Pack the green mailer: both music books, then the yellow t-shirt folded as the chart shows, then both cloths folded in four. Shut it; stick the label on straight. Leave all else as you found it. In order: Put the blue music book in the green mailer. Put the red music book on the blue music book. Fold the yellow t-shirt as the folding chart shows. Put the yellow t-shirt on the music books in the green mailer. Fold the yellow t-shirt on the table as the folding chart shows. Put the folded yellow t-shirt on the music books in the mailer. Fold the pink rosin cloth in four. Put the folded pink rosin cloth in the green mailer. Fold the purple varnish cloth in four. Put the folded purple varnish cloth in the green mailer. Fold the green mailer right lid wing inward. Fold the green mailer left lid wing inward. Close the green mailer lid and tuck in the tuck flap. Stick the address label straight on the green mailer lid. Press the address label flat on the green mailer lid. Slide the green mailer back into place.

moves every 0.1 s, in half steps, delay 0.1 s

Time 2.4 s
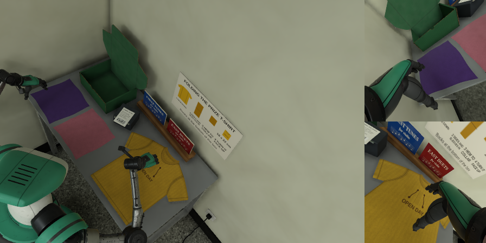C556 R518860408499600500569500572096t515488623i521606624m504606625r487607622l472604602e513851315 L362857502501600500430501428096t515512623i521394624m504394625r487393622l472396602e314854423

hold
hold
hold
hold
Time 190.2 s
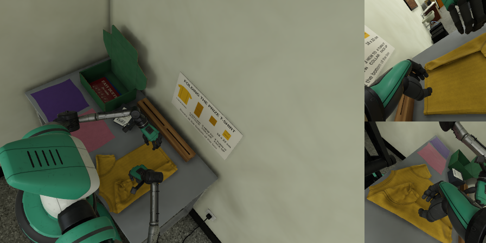C556 R507860388506600494429508570028t515525624i521568625m504568625r487569622l472571609e529828298 L522863443517598488419521555030t515475624i521431625m504431625r487430622l473428610e412829444

B491516570
B490517575
B490518577
B490517575
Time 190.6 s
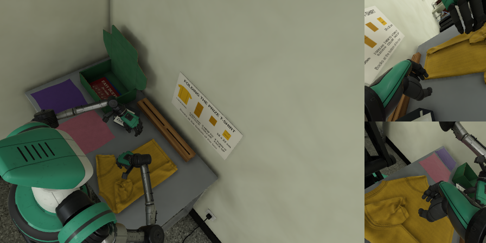C556 R488860405507600496416508554028t515525624i521568625m504568625r487569622l472571609e528828322 L492863462519598492410521538030t515475624i521431625m504431625r487430622l473428610e384829440

B491516570
B492514562
B494512551
B496508537
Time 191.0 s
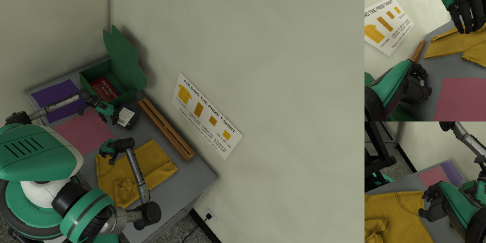C556 R468860417508600497407509537028t515525624i521568625m504568625r487569622l472571609e523828341 L460863473521598496404521520030t515476624i521431625m504431625r487430622l473428610e360829432

B497505522
hold
hold
hold
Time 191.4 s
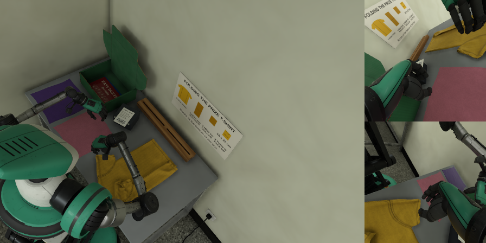C556 R462859419508600497406509532028t515525624i521568625m504568625r487569622l472571609e522828345 L451863475521598497403521514030t515476624i521431625m504431625r487430622l473428610e355829429

hold
hold
hold
hold
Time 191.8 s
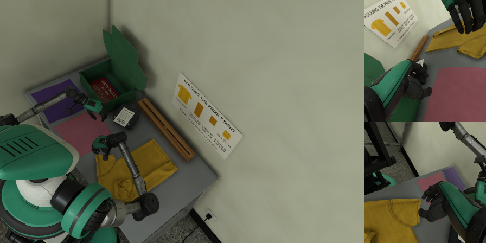C556 R462860419508600498406508532028t515525624i521568625m504568625r487569622l472571609e522828345 L451863475521598497403521514030t515476624i521431625m504431625r487430622l473428610e355829429

hold
R515502505500504500500 L503500493
R531504512501510502500 L504500488501502502500
R547506518501516502500 L505500481500504504500
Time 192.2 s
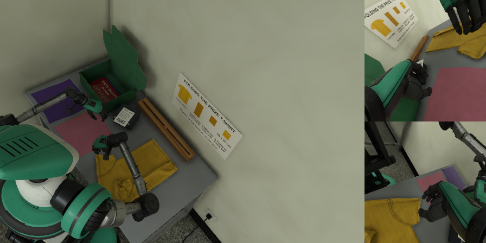C556 R465860420508600497407508535028t515525624i521568625m504568625r487569622l472571609e523828344 L452863474520598497403520515030t515476624i521431625m504431625r487430622l473428610e355829429

R557506524501518502500 L507498477501504506500
R566508527501522502500 L509498473501504506500
R575510531504524502500 L512498469502506508500
R581512532504528502500 L512498467501506509500
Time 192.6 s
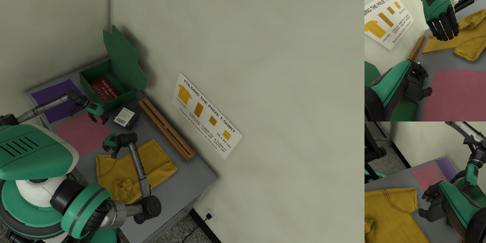C556 R478862426506600497413506548028t515525624i521568625m504568625r487569622l472571609e525827341 L453863469515599498403515518030t515476624i521431625m504431625r487430622l473428610e355829429

R588512535504528502500t500501500r500499500 L513498464502506508500
R589512537502530503500i500499500 L512498462502506508500
R590512536502530503500 L512498462502506508500
R590512536504530502500 L513498464501506509500
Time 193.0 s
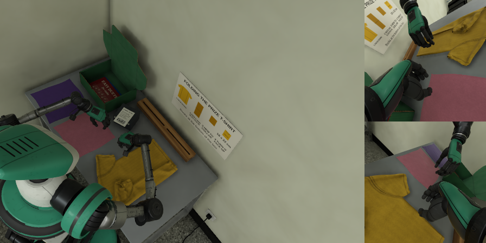C556 R496865434502600498425503566027t515526624i521568625m504568625r487568622l472571609e527826339 L456863461509600499403509523030t515476624i521431625m504431625r487430622l473428610e357829429

R588512535503528501500i500501500 L513500464501506509500
R581510532503526501500i499500500m500499500 L512500467501506506500
R573510530503524501500 L512498469501506506500
R564508528503522501500i500499500 L509498473501506506500
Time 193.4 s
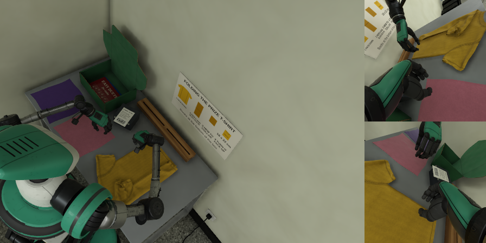C556 R513867441500600499439501579026t515526624i521568625m504568625r487568622l472571609e527825341 L458863454504600500404504527030t515476624i521431625m504431625r487430622l473428610e359830430

R556506522503520501500 L507498477501504506500
R543504516503514501500 L506500482500502504500
R531502512503510501500 L503500486499502503500
R514502508
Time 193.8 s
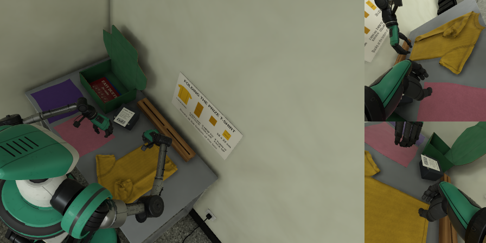C556 R522868445499600500448499585026t515526624i521567625m504567625r487568622l472571609e527824343 L459863450500600500404500529030t515476624i521431625m504431625r487430622l473428610e360830430

R504500502
hold
hold
hold
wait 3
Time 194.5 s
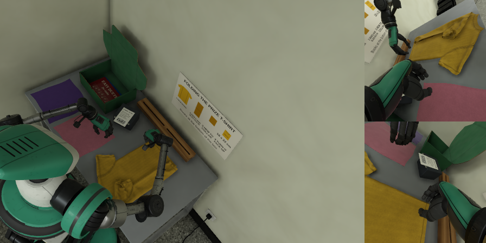C556 R523869445499600501448499586026t515526624i521567625m504567625r487568622l472571609e527824344 L459863450500600500404500529030t515476624i521431625m504431625r487430622l473428610e360830430

hold
R499502503 L501500494500506500500
R500504504 L501504490500510500500
R501504509 L502506487500516500500
R502506511 L501508486500518500500
R501506513 L499508484500522500500
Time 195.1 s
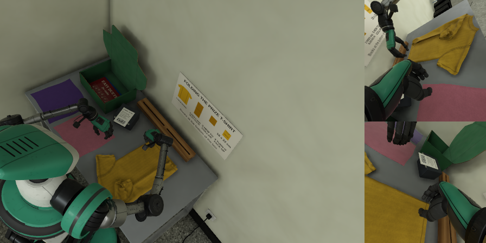C556 R523869447499600501449499586026t515526624i521567625m504567625r487568622l472571609e526824345 L460864448500600500407500537030t515476624i521431625m504431625r487430622l473428610e362830430

R503508512 L499508479500526500500
R504508514 L501508478500528500500
R504510514 L501510476500530500500
R503510517 L501512476500530500500
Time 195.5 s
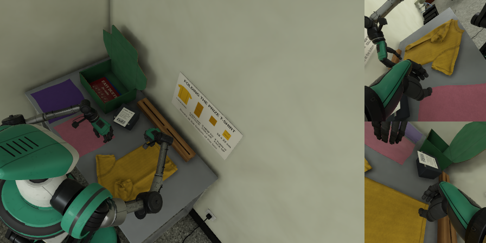C556 R524871450499600501448499586026t515526624i521567625m504567625r487568622l472571609e525824349 L460866444500600500416500554030t515476624i521431625m504431625r487430622l473428610e364830431

R503512517 L500514477500530500500t500499500r500501500l500501500
R503510517 L501514476500530500500i500501500m500501500
R504510514 L503514475500532500500
R504512514 L503514475500530500500
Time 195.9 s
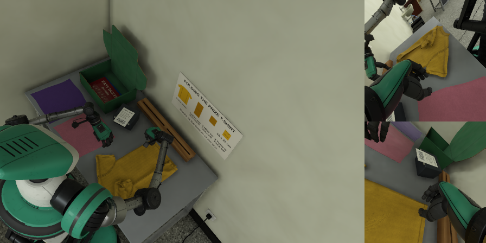C556 R524874453499600501448499586026t515526624i521567625m504567625r487568622l472571609e523823353 L460869439500600500432500573029t515475624i521431625m504431625r487431622l473429610e368831431

R503514512 L503514475498528501500
R502512511 L502516477498526501500
R502512511 L504516479500524500500
R504516510 L504518479500524500500
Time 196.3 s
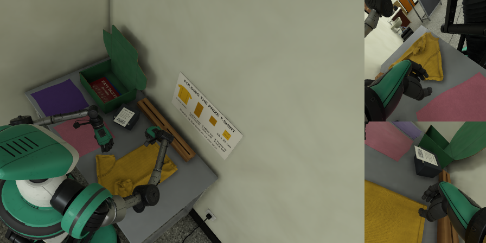C556 R525877455499600501448499586026t515526624i521567625m504567625r487568622l472571609e521823356 L461872434500600500445500584028t515475624i521432625m504432625r487431622l473429610e372831431

R502518508 L504522476500522500500
R501520506 L504526476500522500500
R501522506 L506528475500522500500
R500522504 L507528477500520500500
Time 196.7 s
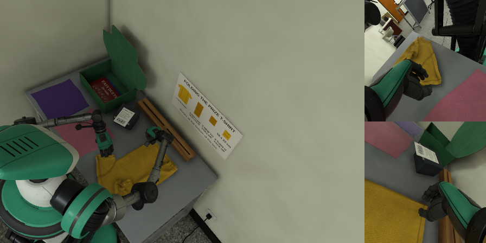C556 R526881457499600501449499586026t515526624i521567625m504567625r487568622l472571609e519823359 L462877430500600500460500592028t515475624i521432625m504432625r487431622l473429610e376832430

R502520503 L506526480500518500500
R502514503 L503520486500514500500
R500510504 L503514489500510500500
L501508494500506500500
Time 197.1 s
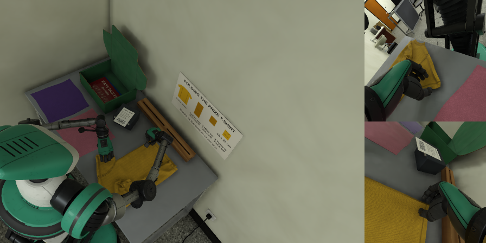C556 R526885458499600501449499586026t515526624i521567625m504567625r487568622l472571609e517823361 L463882426500600500471500596028t515475624i521432625m504432625r487431622l473429610e380833429

hold
hold
hold
R500502500 L500500500
L500502500
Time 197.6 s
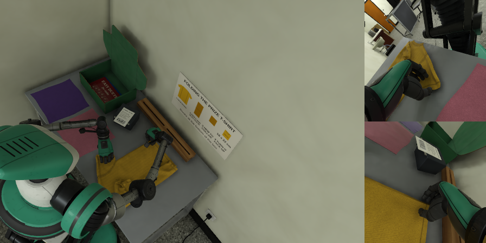C556 R526885458499600501449499586026t515526624i521567625m504567625r487568622l472571609e517823361 L463883425500600500473500596028t515475624i521432625m504432625r487431622l473429610e380833429

R500504500 L500504500
L499504498
R500504500 L499504498
L500506500
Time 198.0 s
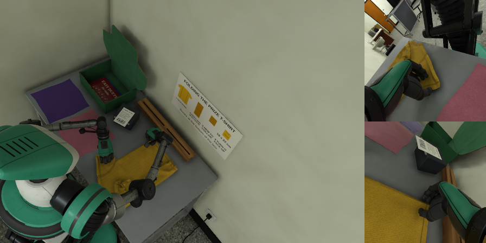C556 R526885458499600501449499586026t515526624i521567625m504567625r487568622l472571609e517823361 L463884425500600500473500596028t515475624i521432625m504432625r487431622l473429610e380834429

Rt500499500
L500506500
hold
Lt501500500
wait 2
Li501499501m499499501
R500506500
R501506497t500501500r500496500l500495500 Lt500498499i500500501m499500500r500504500l500504500
Rt501507499i500497500m500498500r500494500l500494500 L501506497t500491498i500503499m500502499r500506500l500506500
R502504496t500504500i500496500m500496500r500497500l500497500 L501504497t501484496i499507498m501504499
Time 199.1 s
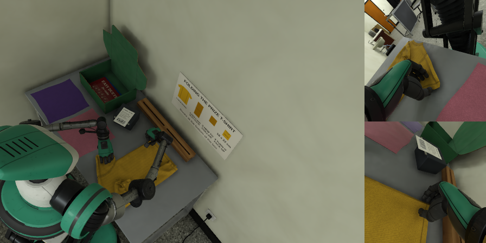C556 R526885458500600501449499586024t515528624i521567625m504567625r487565622l472567609e517823361 L463884425500600500473500596024t515472624i521433625m503433625r487434622l473432610e380834429

R502504496t501507498i500496499m500498499r500497500l500497500 L501504497t502478493i499511496m501506498
R502504496t502518494i499490497m501494498r500497500l500497500 L501504497t503475490i499513496m501507498r500502500l500502500
R501506494t503529488i499485495m501492497l500496500 L501502494i500511497m500506499r500502500l500502500
R501504494 L501502494t502487494i500510497m500505499r500503500l500503500
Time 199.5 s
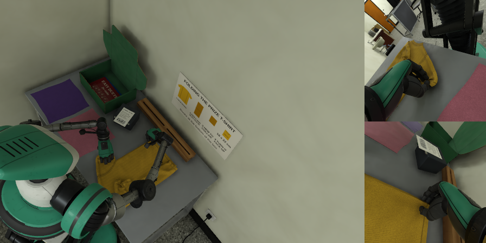C556 R526886458499600501448499586005t516540621i521559623m504562624r487561622l472563609e517823360 L463885424500600500473500596000t516453618i520441623m505439623r487438622l473435610e380834429

R502500496i500490496m500494498r500498500l500498500 L501504494t502489495i500511496m500505499r500503500l500503500
R502502496t502517492i500488496r500497500l500498500 L500504496t502490496i500512496m500505499r500504500l500504500
R502504496m500496499r500497500l500498500 L500504496
R501504494t502517492i499486495m500495499r500497500l500497500 L499504494t502488495i499512496m500504499r500503500l500503500
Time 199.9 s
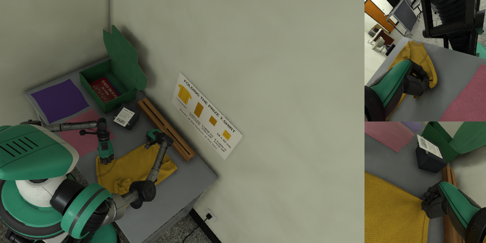C556 R527886457499600501449499586000t517546619i521559624m504557622r487559622l472561609e518823359 L464885423500600500473500596000t516449617i521443623m504444623r487442622l473440610e380834428

R503506493t502517492i499485495 L500504493i498513495m500504499r500503500l500503500
Rt502518492m500495499r500498500l500498500 Lt503487493i498513495m500504499
Rt502518491i499483494r500498500l500498500 L501506497t503486493i499514495m500505499r500502500l500502499
R502508496497500499500t502519490m500495498r500498500l500498500 Li500515495r500502500
